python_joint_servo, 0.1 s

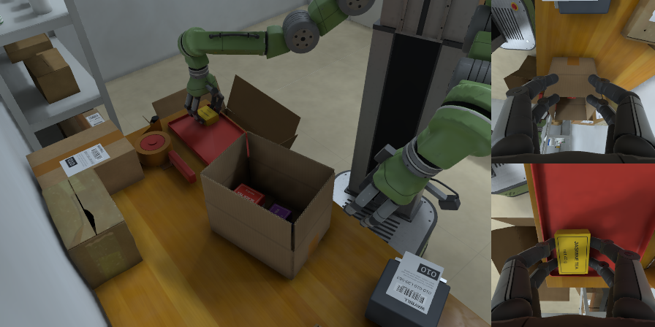R joints 49 -16 58 54 40 -118 4, 342 -500 777, -1 0 -100, 97 -24 -1, 45, tips 19 -31 146, 18 30 147, -18 30 146, -18 -31 146. L joints 7 18 48 52 104 -165 -97, 587 153 990, 1 -42 -91, 100 3 0, 44, tips 19 30 147, 18 -30 146, -18 -30 147, -18 31 146. Torso joints 711. Base. Camera 1056 298 1536, -54 -49 -69, -62 78 -7
right.servo_j([0.857, -0.285, 1.018, 0.939, 0.690, -2.058, 0.074])
right.gripper.move(0.045)
right.move_thumb(0.019, -0.031, 0.146)
right.move_index(0.018, 0.030, 0.147)
right.move_middle(-0.018, 0.030, 0.146)
right.move_ring(-0.018, -0.031, 0.146)
left.servo_j([0.124, 0.317, 0.846, 0.909, 1.807, -2.873, -1.690])
left.gripper.move(0.044)
left.move_thumb(0.019, 0.030, 0.147)
left.move_index(0.018, -0.030, 0.146)
left.move_middle(-0.018, -0.030, 0.147)
left.move_ring(-0.018, 0.031, 0.146)
torso.move(0.711)
base.move(0.000, 0.000, 0.000)

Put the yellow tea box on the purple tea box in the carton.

right.servo_j([0.858, -0.290, 1.030, 0.940, 0.698, -2.072, 0.081])
right.gripper.move(0.030)
right.move_thumb(0.019, -0.023, 0.145)
right.move_index(0.018, 0.018, 0.144)
right.move_middle(-0.018, 0.019, 0.143)
right.move_ring(-0.018, -0.019, 0.144)
